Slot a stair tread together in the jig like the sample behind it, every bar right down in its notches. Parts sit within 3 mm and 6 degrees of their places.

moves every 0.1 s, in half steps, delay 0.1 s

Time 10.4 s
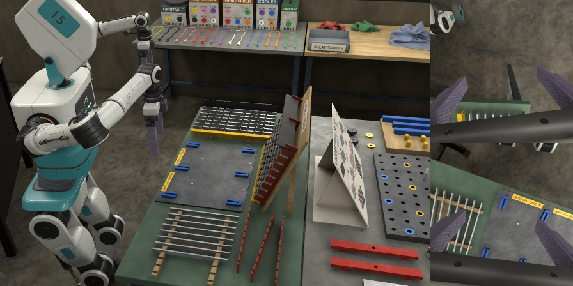C533 R444702570500600500503500600128e410647505 L414708738500600500502500600128e341658738

hold
B502500504
B506500514
B511500527
L500502502 B517501541
R502500504 B522501552
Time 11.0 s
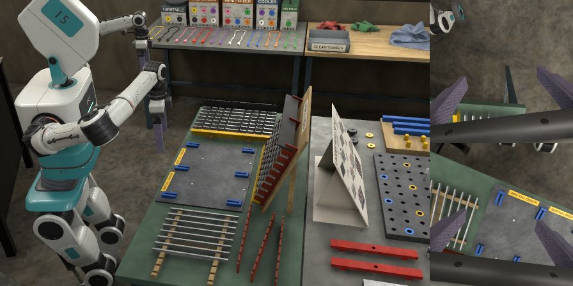C533 R449702576500600500497500600128e417647507 L409708742500600500497500600128e338658738

B525501561
L500500500 B528502568
L498500500 B529502572
L498500502 B530502573
B529502571
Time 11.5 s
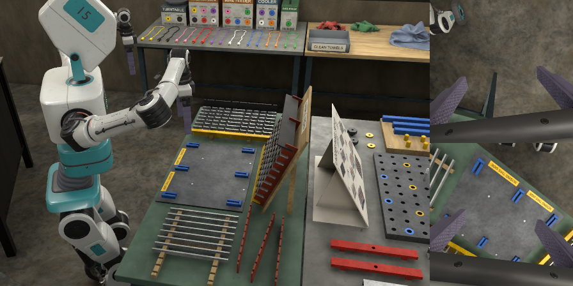C533 R470702610500600500469500595128e459647537 L385708758500600500469500595128e316658733

B528502568
B525502561
B521501552
B517500541
L500500498 B512500529
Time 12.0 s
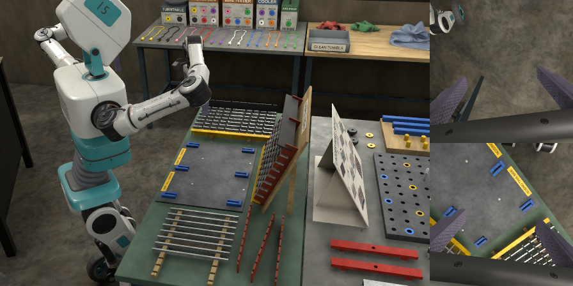C533 R478702640500600500449500586128e484647566 L363708765500600500449500586128e301658726

R500500498 L502500498 B506500515
R500500496 L502500500 B505500499
B514500480
L504500500 B528499463
L510502501 B537499452
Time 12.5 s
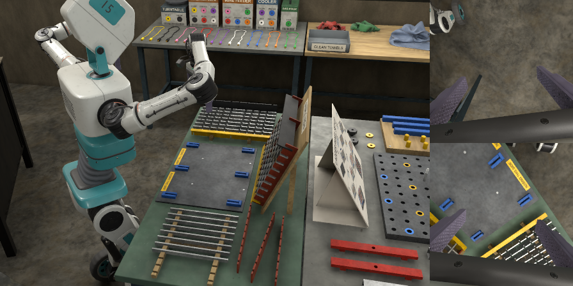C533 R485701639501600500452500588128e489647566 L374708769501600500452500588128e311658732

R506504502 L508502501 B538499451
B531499461
B517499479
hold
R494496500 L492498501
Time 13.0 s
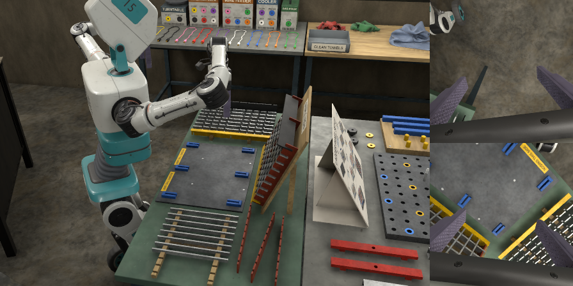C533 R500702633500600500462500593128e494647559 L405708774499600500462500593128e338659745

hold
hold
hold
hold
R500500496500502500460
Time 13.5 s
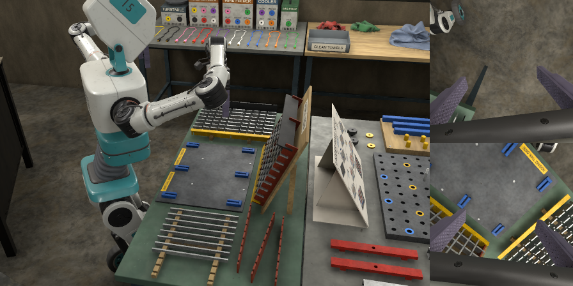C533 R499702633500600500462500593128e494647559 L404708774500600500462500593128e337658745

R506510474500514500460
R515518449500526500460
R518524435500532500460
R519526429500536500460
R519526429500536500460
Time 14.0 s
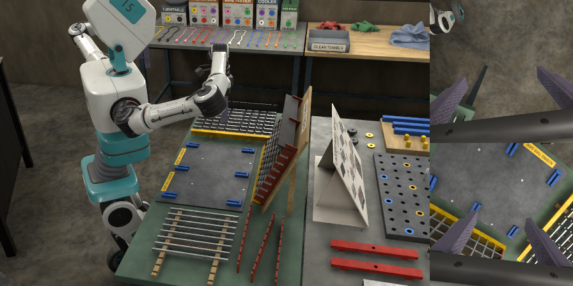C533 R503707619500600500485500599082e492651546 L404708774500600500462500593128e337658745

R519524429500536500460e478516435
R519526427498536500460
R517524427498536500500
R517524429500536500500
R519526429500536500500
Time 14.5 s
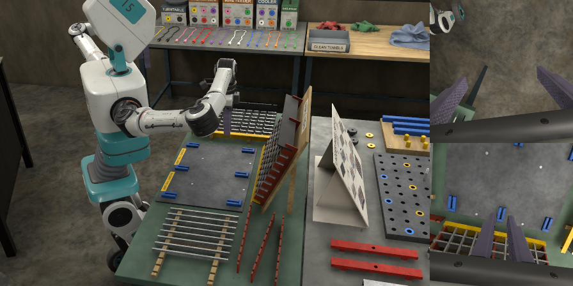C533 R507713601500600500517500599021e487656531 L404708774500600500462500593128e337658745

R519526429498536500500
R519524429498536500500
R519524429500536500500
R519526427500536500500
R519526427498536500500
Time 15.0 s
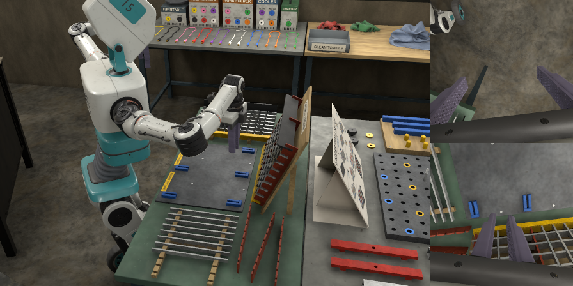C533 R513720581500600501549499587021e478664517 L404708774500600500462500593128e337658745

R519524429498538500500
R519524429500538500500
R519526429500536500500
R519526429498536500500
R519524429498536500500
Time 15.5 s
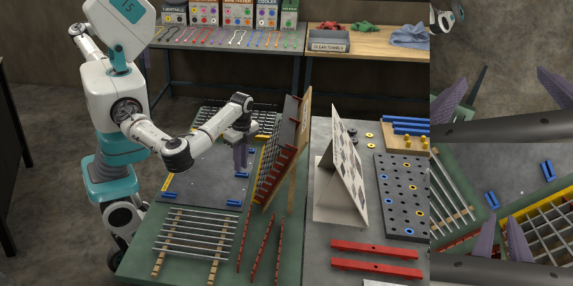C533 R519728559500600500579500561021e467673506 L404708774500600500462500593128e337658745

R519524429500536500500
R519526429500536498500
R519526429498536498500
R519524429498536500500
R519524429500536500500
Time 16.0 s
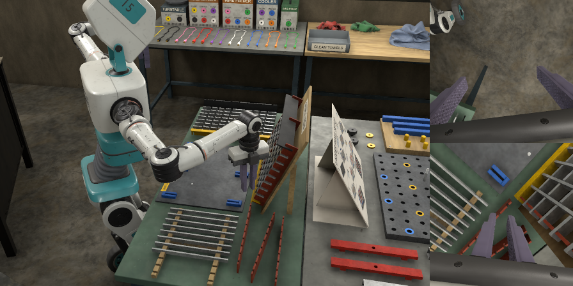C533 R524734542500600500594500534021e461677503 L404708774500600500462500593128e337658745

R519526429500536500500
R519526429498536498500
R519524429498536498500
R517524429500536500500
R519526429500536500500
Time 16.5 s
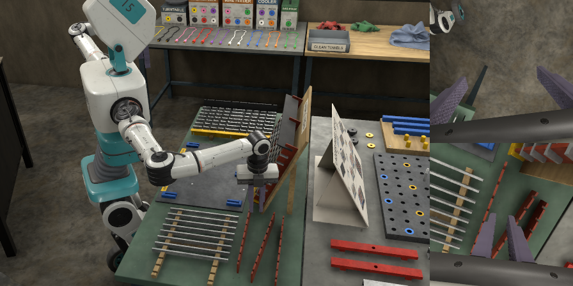C533 R529741522500600500600500499021e457678501 L404708774500600500462500593128e337658745

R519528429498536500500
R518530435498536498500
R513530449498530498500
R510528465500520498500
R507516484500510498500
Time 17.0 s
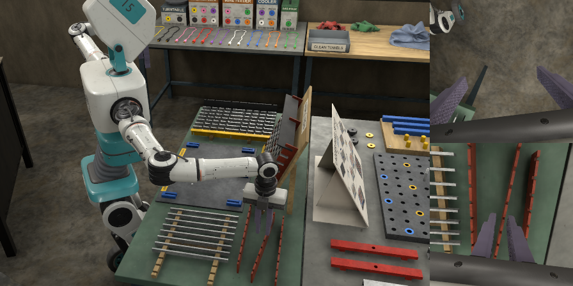C533 R534750504500600501594500467021e459679501 L404708774500600500462500593128e337658745

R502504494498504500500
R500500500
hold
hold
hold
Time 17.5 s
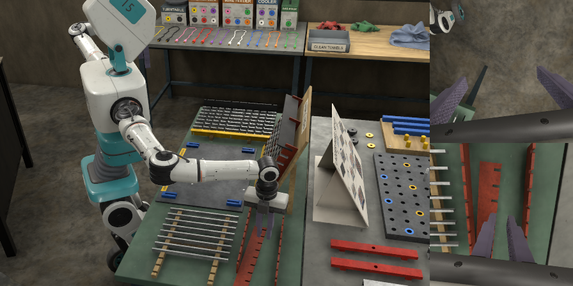C533 R534751503500600500594500465021e459679502 L404708774500600500462500593128e337658745

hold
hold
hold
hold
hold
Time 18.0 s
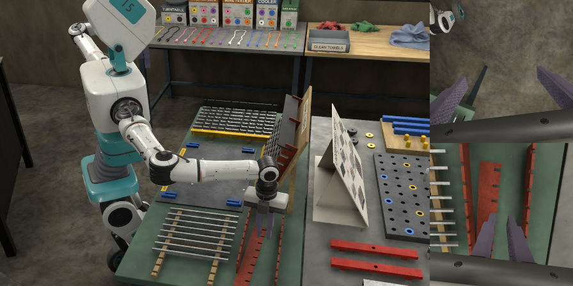C533 R534751503500600500594500465021e459679502 L404708774500600500462500593128e337658745

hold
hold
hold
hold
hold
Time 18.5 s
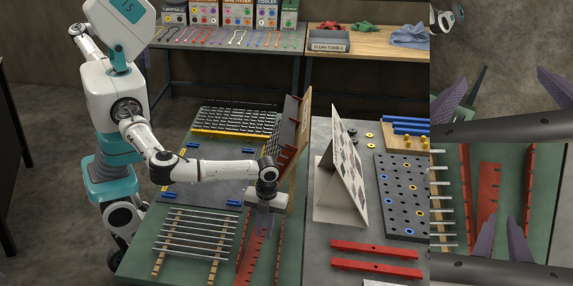C533 R534751503500600500594500465021e459679502 L404708774500600500462500593128e337658745

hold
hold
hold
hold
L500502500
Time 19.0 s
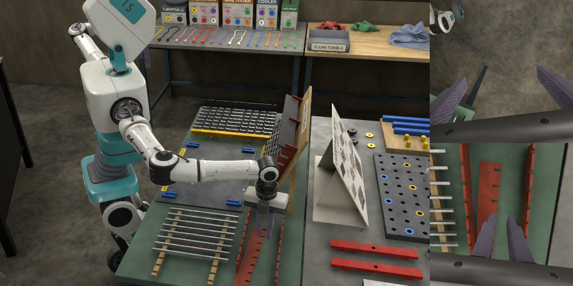C533 R534751503500600500594500465021e459679502 L404708774500600500462500593128e337658745

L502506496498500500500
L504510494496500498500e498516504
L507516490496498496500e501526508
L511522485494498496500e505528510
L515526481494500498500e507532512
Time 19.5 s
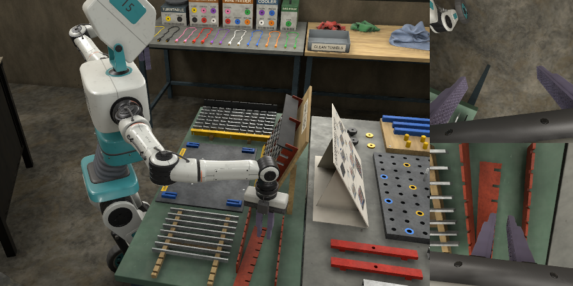C533 R534751503500600500594500465021e459679502 L405712772502600496461504592128e337663746

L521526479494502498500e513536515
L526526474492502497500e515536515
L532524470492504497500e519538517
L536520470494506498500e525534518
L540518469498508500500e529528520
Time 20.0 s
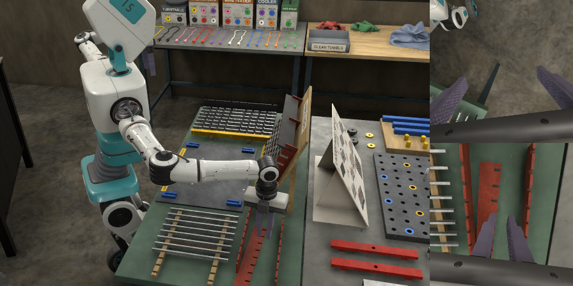C533 R534751504500600500594500465021e459679502 L413718765504599490465511593128e342673750

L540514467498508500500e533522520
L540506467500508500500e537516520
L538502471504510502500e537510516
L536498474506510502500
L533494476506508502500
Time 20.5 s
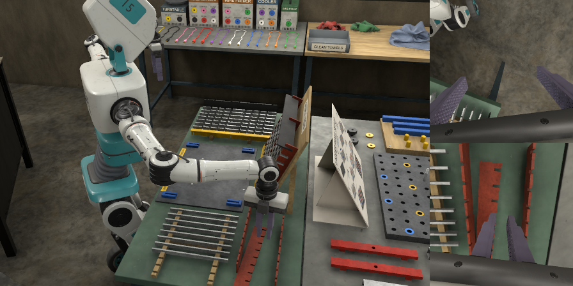C533 R534750503500600500594500465021e459679502 L424720756502600492473508596128e352677755

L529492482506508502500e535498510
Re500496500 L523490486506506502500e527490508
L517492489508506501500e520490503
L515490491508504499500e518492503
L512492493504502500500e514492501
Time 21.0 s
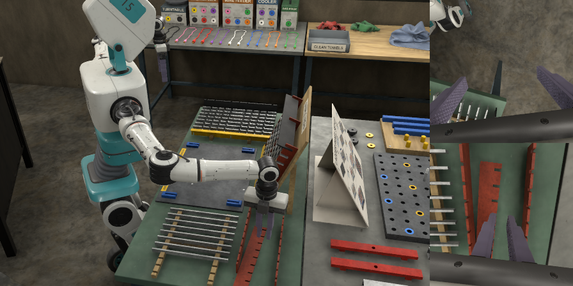C533 R534751503500600500594500465021e459678502 L430718752500600499478501598128e359675757

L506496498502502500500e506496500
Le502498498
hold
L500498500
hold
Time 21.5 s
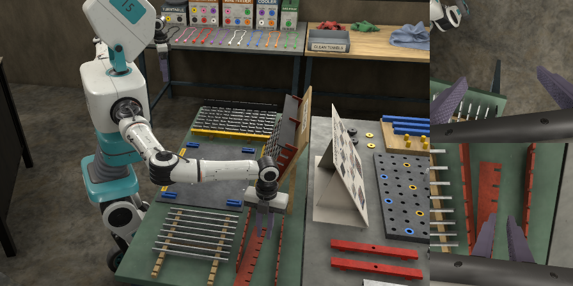C533 R534751503500600500594500465021e459679502 L431717752500600500479500598128e360675758

R500500500500500500538
R487498481
R471498454500498500500
R457498431
R447500417502498502500
R444502413502498502500e457514485 Le500500502
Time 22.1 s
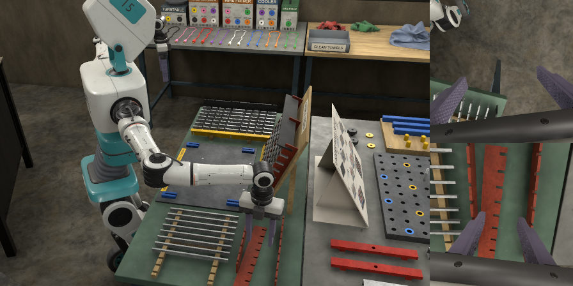C533 R529750494500600500594500466059e454679499 L431717752500600500479500598128e360675758

R447504417500496500500
R460510436
R471516456
R484514475498500502500
hold
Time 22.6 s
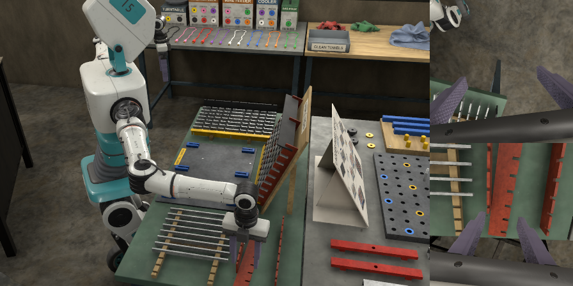C533 R516753474499600501595501468059e444682496 L431717752500600500479500598128e360675758

hold
hold
R502528502
R502552502
R500554500500500498500
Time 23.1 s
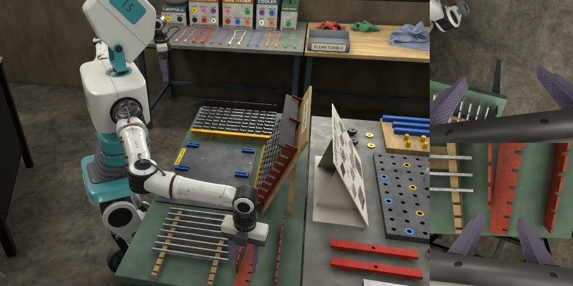C533 R516757474499600500595501468059e446681496 L431717752500600500479500598128e360675758

R500542500
R498530500
R500522500
hold
R500504500
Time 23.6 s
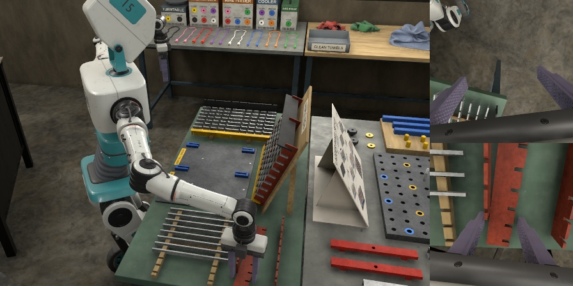C533 R516767474500600500595500468059e446681496 L431717752500600500479500598128e360675758

hold
R500500500500500500460
R500498500500500500460
R500498500500500500460
R500500500
hold
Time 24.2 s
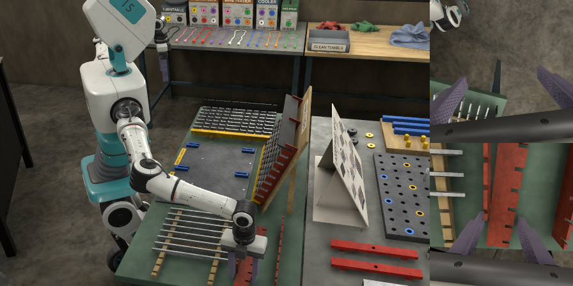C533 R516766474500600500595500468045e446681496 L431717752500600500479500598128e360675758

R500500500500500500460
R500500500500500500490
R500500500500500500490
R500494500500500500490 L500484498498500500460
R500484500 L500454496492502499460
R500470500 L502438496488504497460
R500458502 L504444494488504499500
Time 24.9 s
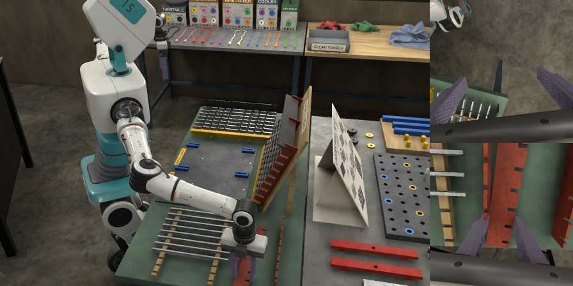C533 R516765474500600499595500468045e445681496 L431710752501600496480504598120e362673758

R500450502 L505450490490504499460e520476501
R500450500e494506498 L507450490490504499460e510464497
R500440500500494498500 L516448475488504499465e516456497
R502416500500484494500 L535450450484506497500e534458498
R504398500499478490500 L551462429482506497500e546466499
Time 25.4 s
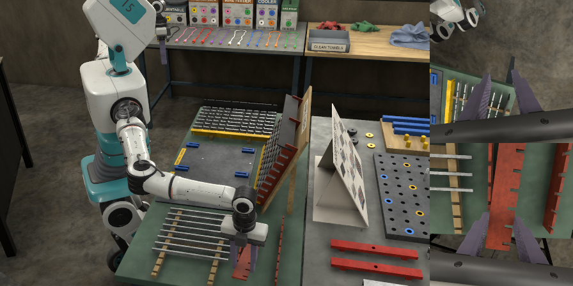C533 R516750474501600499596499472045e442682495 L434696746503599484484516597034e368664758

R504394502499476490500 L561480420480506497500e552472499
R504392504499476490500 L565494414480506497500e550474497
R502392502499476490500 L565500414478506497500e550478495
R500392506499474490500 L563500414478508497500
R503394516501474490500 L563498414480506497500
